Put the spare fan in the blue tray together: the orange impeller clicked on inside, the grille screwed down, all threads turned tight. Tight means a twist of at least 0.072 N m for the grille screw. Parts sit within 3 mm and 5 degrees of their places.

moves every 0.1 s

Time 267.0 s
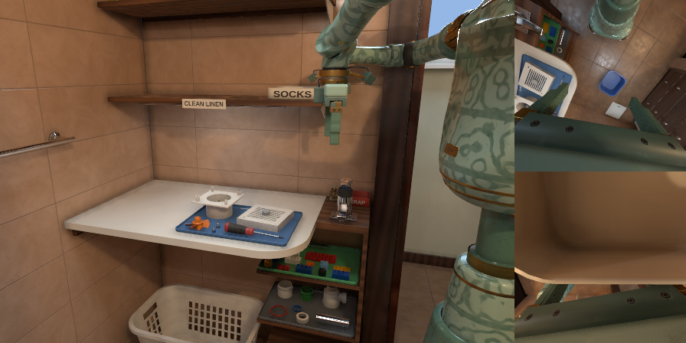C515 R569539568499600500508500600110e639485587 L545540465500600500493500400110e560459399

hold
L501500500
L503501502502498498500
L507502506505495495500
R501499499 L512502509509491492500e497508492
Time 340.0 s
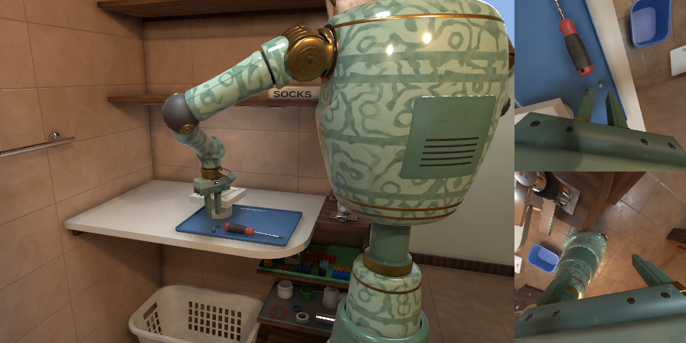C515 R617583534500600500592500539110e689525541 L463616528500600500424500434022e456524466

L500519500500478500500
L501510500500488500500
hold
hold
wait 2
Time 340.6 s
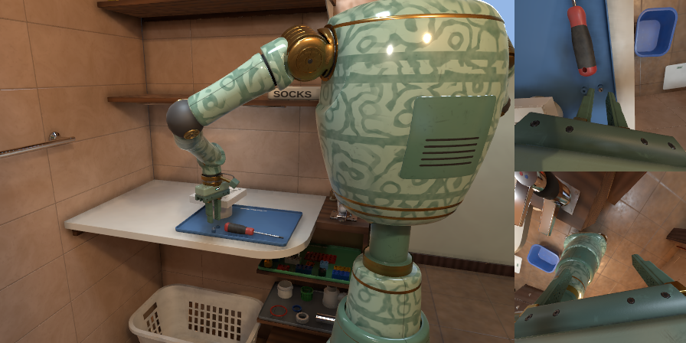C515 R617583534500600500592500539110e689525541 L463620528500600500435500424022e458527467

L499508500
L498516500
L499517500
L500513500
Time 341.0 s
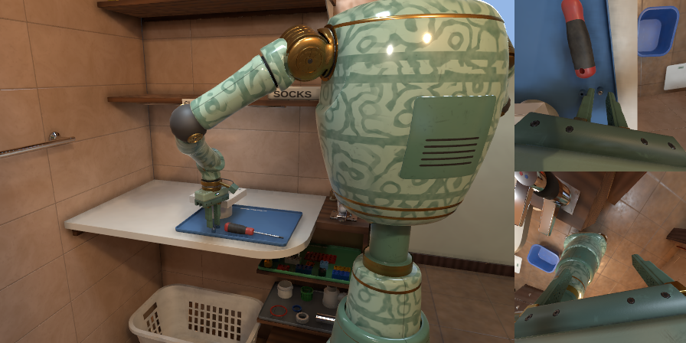C515 R617583534500600500592500539110e689525541 L463625529500600500435500424022e460531468

L500507500
hold
hold
hold
L500499499501500500478
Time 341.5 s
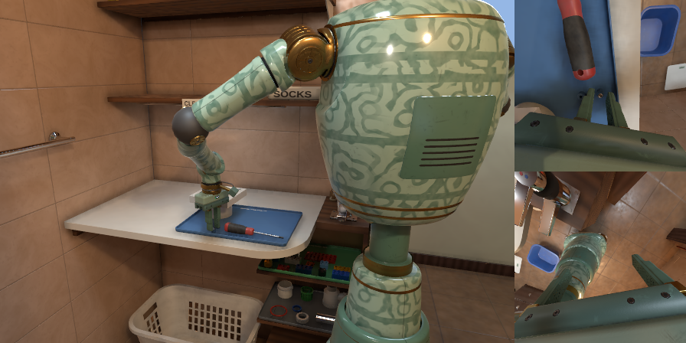C515 R617583534500600500592500539110e689525541 L463627529500600500435500424022e461532469

hold
hold
hold
hold
L500500500
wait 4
L500500500
L499500501
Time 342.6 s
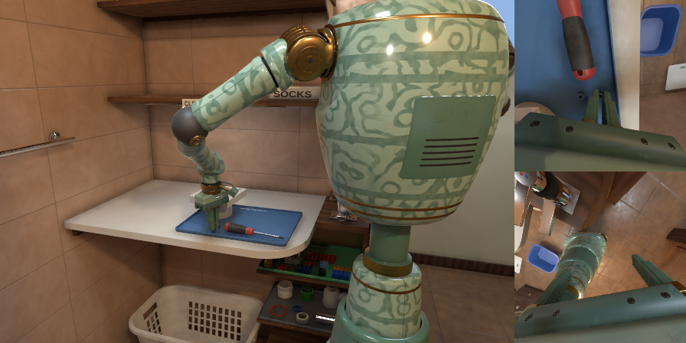C515 R617583534500600500592500539110e689525541 L463627528500600501435501424008e460531468

hold
hold
hold
L500482500500497500500
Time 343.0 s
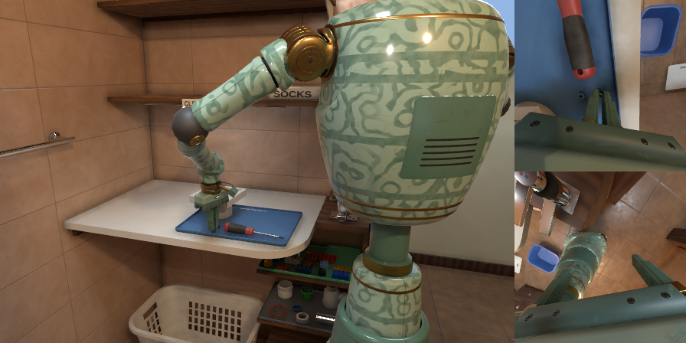C515 R617583534500600500592500539110e689525541 L463627529500600501435501424008e460532469

L500462500500491500500
L500448500499474500500
L498445503499457499500
L490457518499448499500
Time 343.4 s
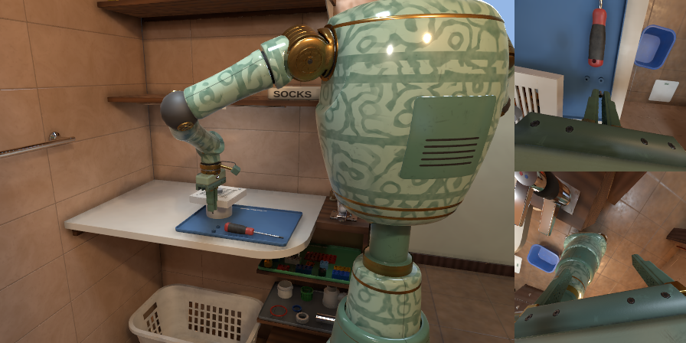C515 R617583534500600500592500539110e689525541 L462608529499600501466500406008e454521465

L481475534499445499500
L475492546500446499500
L472501551500449500500
L474503547500456500500
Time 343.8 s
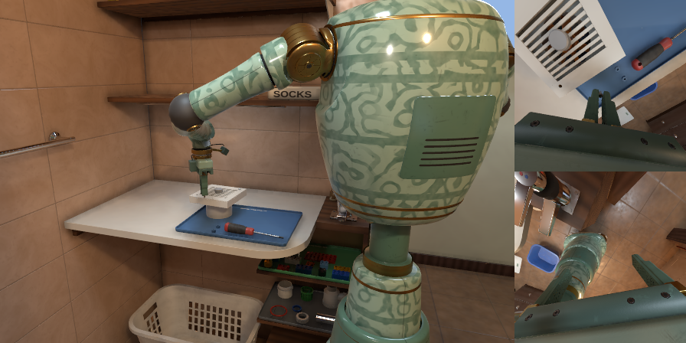C515 R617583534500600500592500539110e689525541 L452603547501600499543499410008e459525479

L478503541501462501500
L483502531501471501500
L487501522500480501500
L493501511500489501500
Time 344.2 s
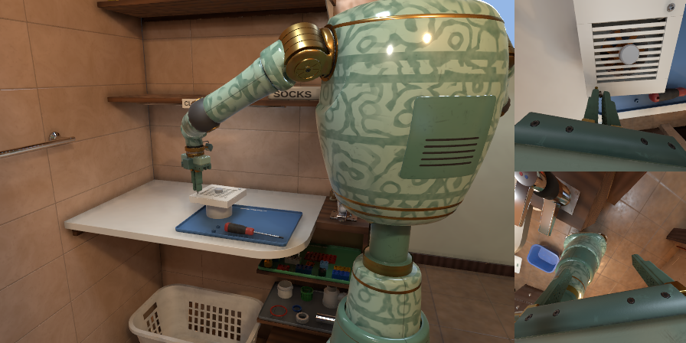C515 R617583534500600500592500539110e689525541 L445604561501600499578499437008e467528495

L497500503
hold
hold
L501500500
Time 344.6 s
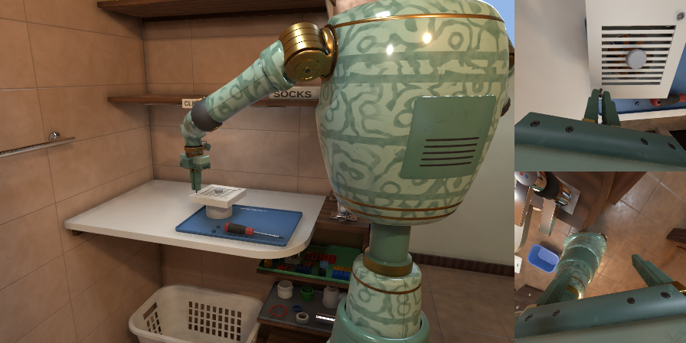C515 R617583534500600500592500539110e689525541 L444604562500600500580500440008e467528496

L501502500
L501504499
L500505499
L500505499
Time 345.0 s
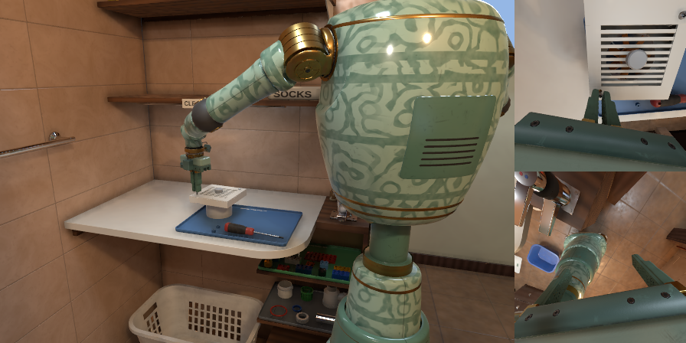C515 R617583534500600500592500539110e689525541 L445605561500600500580500440008e468528497

L500505499
L500505499
L500506500
L500505500
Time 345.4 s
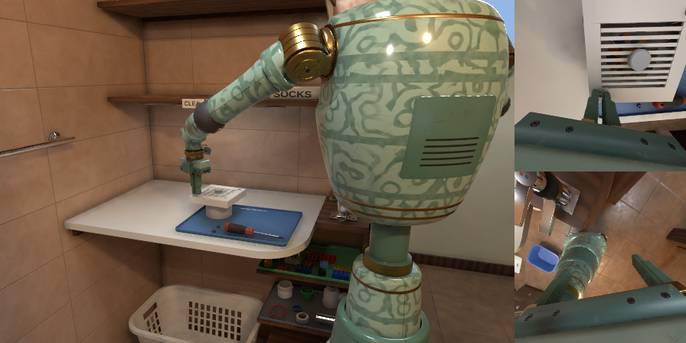C515 R617583534500600500592500539110e689525541 L444608561500600499580499440008e469529498

L500499500500500500500
L500499500500500500500
hold
hold
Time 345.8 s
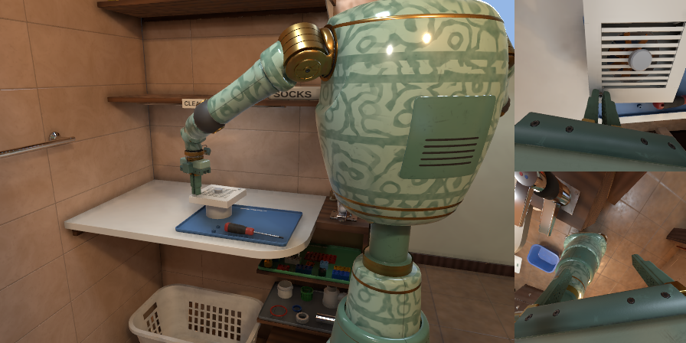C515 R617583534500600500592500539110e689525541 L444607561500600499580500440008e469529498

hold
hold
L501500501501524500504
L501500501501548500500
L501500500501558500500
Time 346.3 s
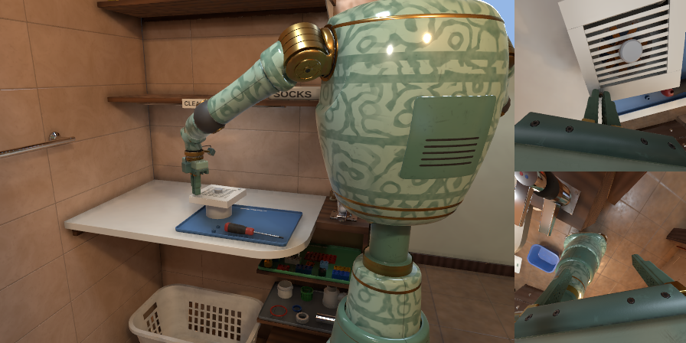C515 R617583534500600500592500539110e689525541 L444607561500600500555500416008e469529497

L501499500500559500500
L501499500500558501500
L501499500501558501500
L501500500500558500500
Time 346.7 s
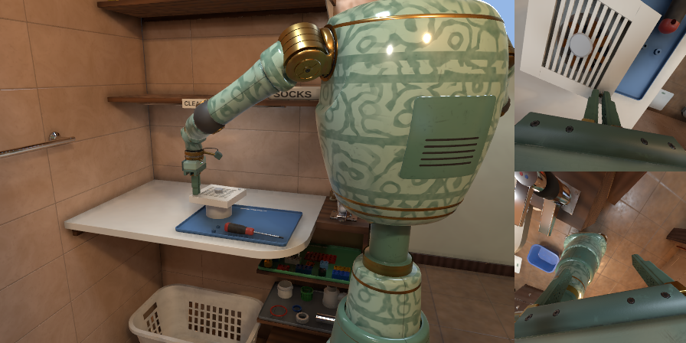C515 R617583534500600500592500539110e689525541 L444607561500600500472500404008e469530497

L501500500500559500500
L501499500500559501500
L501499500500559501500
L500500500500559500500
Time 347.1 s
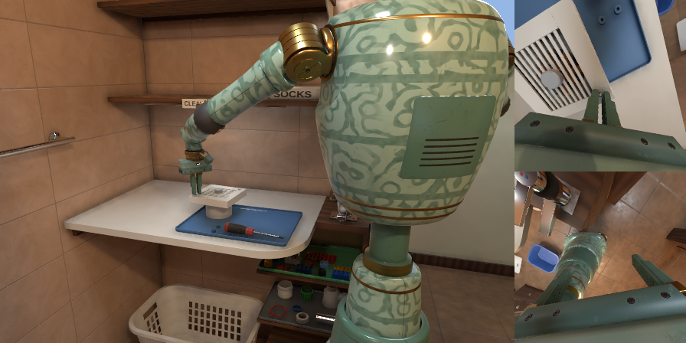C515 R617583534500600500592500539110e689525541 L444607561500600500408500460008e469530497

L500500500500559500500
L500499500500559501500e498497500
L500499500501559501500
L500499500501558501500
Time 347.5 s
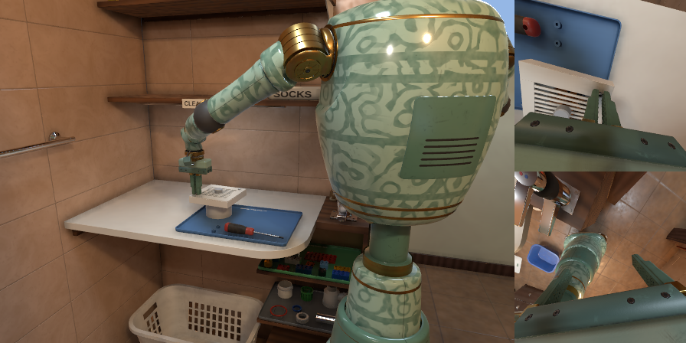C515 R617583534500600500592500539110e689525541 L444608561500600500410500544008e469529497

L500499499500559501500
L500499499500559501500
L500499500500558501500
L500499500500559501500
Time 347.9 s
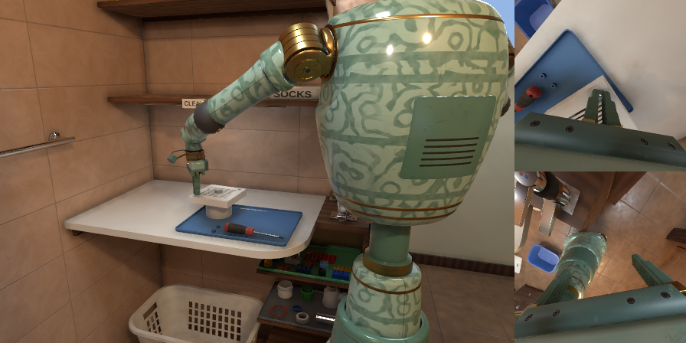C515 R617583534500600500592500539110e689525541 L444608561500600500476500597008e469529497

L500499500501559501500
L500499500501558500500
L500499500500559500500
L500499500500559501500
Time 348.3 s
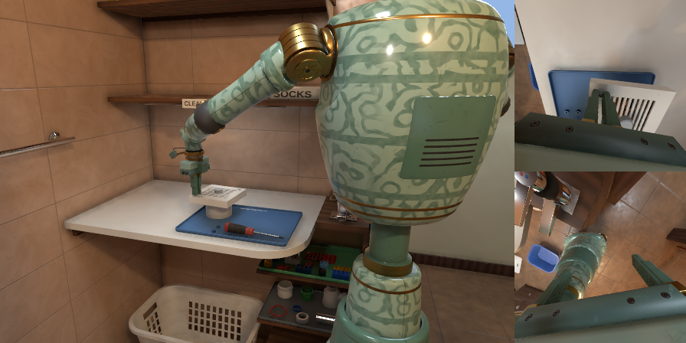C515 R617583534500600500592500539110e689525541 L444608561500600500559500581008e469530498

L500499500501559501500
L500499499501559501500e497498499
L501499499500554501500
L501499500500535500500
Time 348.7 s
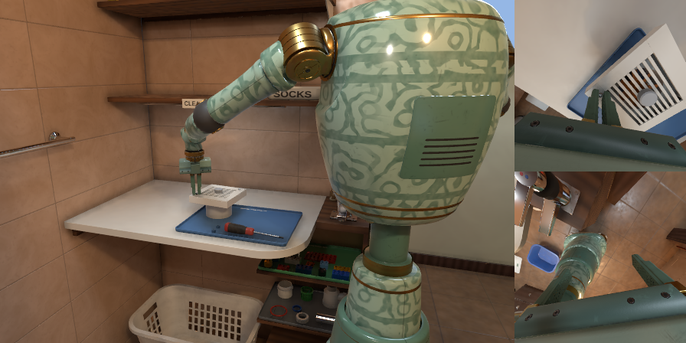C515 R617583534500600500592500539110e689525541 L444607561500600500599500510008e468529497

L500500500500514500500
hold
hold
L501499499500474500510
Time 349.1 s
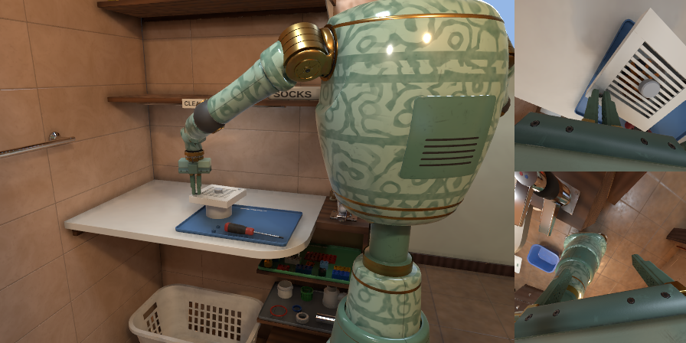C515 R617583534500600500592500539110e689525541 L444608561500600500600500498008e469529497

L501499499500450499508
L500499500500440499500
L500500500500440499500
L500500500500440500500
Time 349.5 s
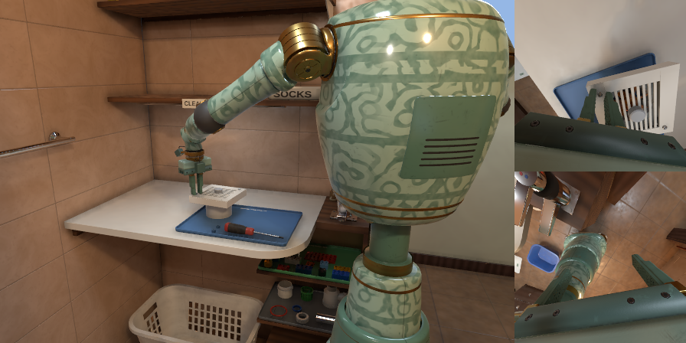C515 R617583534500600500592500539110e689525541 L444608561500600500571500571016e469529497

L500499499499440500500
L500499500499439499500e500497501
L500500500500439499500
L500500500500440499500
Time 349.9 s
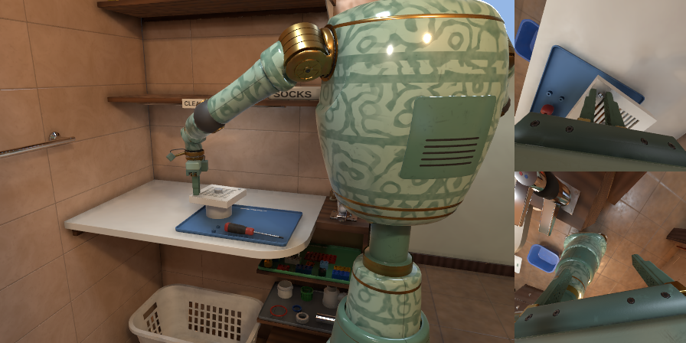C515 R617583534500600500592500539110e689525541 L444608562500600500489500599016e469529497

L500499499500439499500
L500499499500439500500
L500500499499439500500
L501500500500440499500
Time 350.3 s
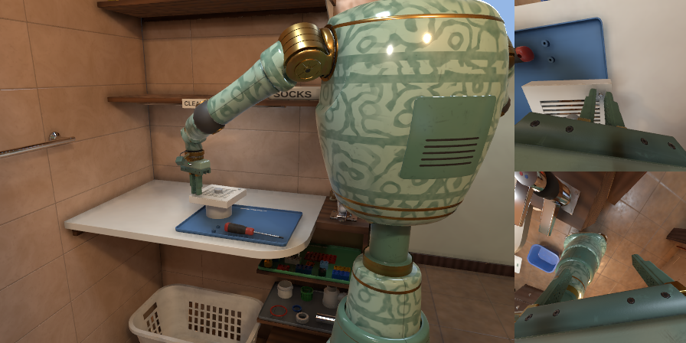C515 R617583534500600500592500539110e689525541 L444608561500600500415500553016e469530497

L501499500500440499500
L500499500500439499500e499497501
L500499500500439499500
L500499500500438499500
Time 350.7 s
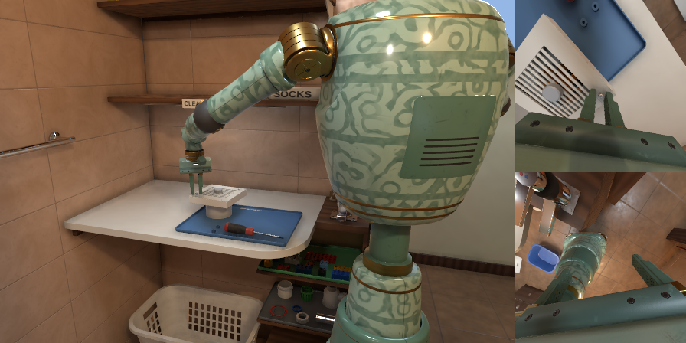C515 R617583534500600500592500539110e689524541 L444607562500600500406500467016e469529497

L500500499500439499500
L500500499500439499500
L500500500500440499500
L500499500499440499500
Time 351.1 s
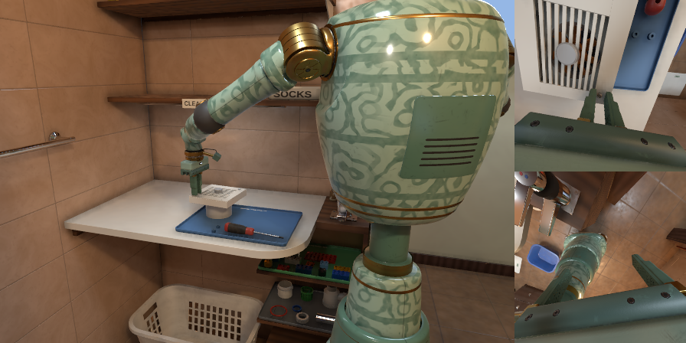C515 R617583534500600500592500539110e689525541 L444608561500600500468500405016e469530497

L500499500499440499500
L500499500500439500500
L500500499500439500500e497498498
L500499499500439500500
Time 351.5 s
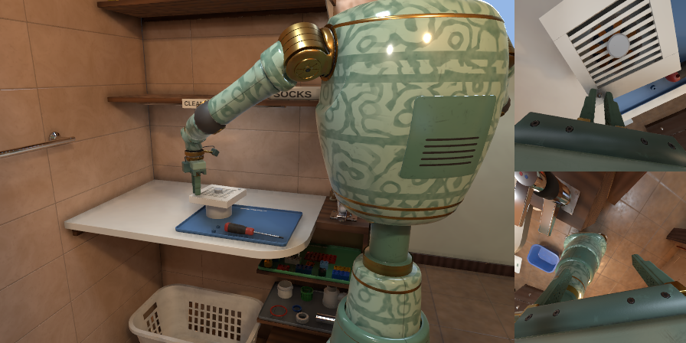C515 R617583534500600500592500539110e689525541 L444608561500600500553500415016e469529497

L500499500500444499500
L501500500500465499500
L501500500500486500500
hold
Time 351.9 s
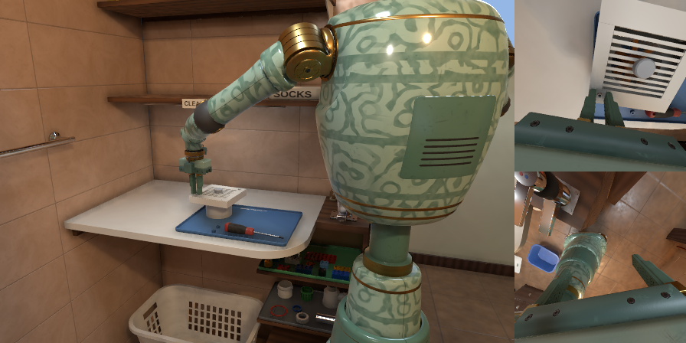C515 R617583534500600500592500539110e689525541 L444607561500600500590500456016e469529497

hold
L500500499500526500491
L500500499500550500500
L500500500500560501500
